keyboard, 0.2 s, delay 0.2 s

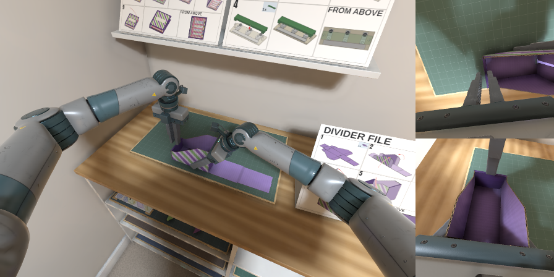R -36 622 541, -62 74 27, 40 0 92, 88. L -135 565 586, 1 100 0, 91 0 -41, 16. Base. Head 10 43. Camera 649, 0 69 73, 100 0 0

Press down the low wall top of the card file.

R> x3 L> a1 f7
